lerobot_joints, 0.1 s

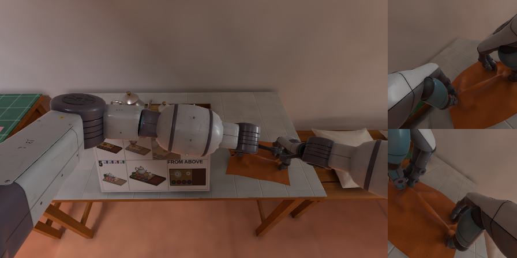R joints 63 71 -86 113 25 -47 72, 578 -366 20, 0 -1 -100, 100 -3 0, 51, tips 22 22 153, 30 93 154, 6 94 154. L joints 81 12 -101 100 29 -75 89, 594 -195 61, -1 0 -100, -98 19 1, 0, tips 21 -49 154, 29 -67 156, 6 -63 155. Torso joints 547. Base. Head 0 49. Camera 136 0 723, 66 0 -75, 0 -100 0
{"right_j1.pos": 63.0, "right_j2.pos": 70.9, "right_j3.pos": -86.3, "right_j4.pos": 113.1, "right_j5.pos": 24.7, "right_j6.pos": -46.8, "right_j7.pos": 72.1, "right_grip.pos": 43, "right_thumb_x.pos": 21.5, "right_thumb_y.pos": 22.4, "right_thumb_z.pos": 153.1, "right_index_x.pos": 29.6, "right_index_y.pos": 93.0, "right_index_z.pos": 154.0, "right_middle_x.pos": 6.0, "right_middle_y.pos": 93.9, "right_middle_z.pos": 154.1, "left_j1.pos": 81.0, "left_j2.pos": 12.4, "left_j3.pos": -101.2, "left_j4.pos": 99.6, "left_j5.pos": 29.2, "left_j6.pos": -75.1, "left_j7.pos": 89.4, "left_grip.pos": 0, "left_thumb_x.pos": 21.1, "left_thumb_y.pos": -49.1, "left_thumb_z.pos": 154.1, "left_index_x.pos": 29.5, "left_index_y.pos": -66.8, "left_index_z.pos": 155.9, "left_middle_x.pos": 5.8, "left_middle_y.pos": -62.6, "left_middle_z.pos": 155.1, "t1.pos": 546.7, "forward.pos": 0.0, "left.pos": 0.0, "turn_left.pos": 0.0, "pan.pos": 0.0, "tilt.pos": 48.7}

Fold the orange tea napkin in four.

{"right_j1.pos": 62.7, "right_j2.pos": 70.6, "right_j3.pos": -86.4, "right_j4.pos": 112.4, "right_j5.pos": 24.5, "right_j6.pos": -46.4, "right_j7.pos": 72.0, "right_grip.pos": 43, "right_thumb_x.pos": 21.8, "right_thumb_y.pos": 21.9, "right_thumb_z.pos": 153.1, "right_index_x.pos": 29.8, "right_index_y.pos": 93.6, "right_index_z.pos": 154.2, "right_middle_x.pos": 6.1, "right_middle_y.pos": 94.0, "right_middle_z.pos": 154.1, "left_j1.pos": 81.0, "left_j2.pos": 12.4, "left_j3.pos": -101.1, "left_j4.pos": 99.4, "left_j5.pos": 29.3, "left_j6.pos": -75.0, "left_j7.pos": 89.3, "left_grip.pos": 0, "left_thumb_x.pos": 23.1, "left_thumb_y.pos": -67.7, "left_thumb_z.pos": 147.7, "left_index_x.pos": 28.8, "left_index_y.pos": -52.1, "left_index_z.pos": 150.2, "left_middle_x.pos": 6.4, "left_middle_y.pos": -56.3, "left_middle_z.pos": 152.1, "t1.pos": 546.4, "forward.pos": -0.1, "left.pos": 0.1, "turn_left.pos": 0.0, "pan.pos": 0.0, "tilt.pos": 48.6}
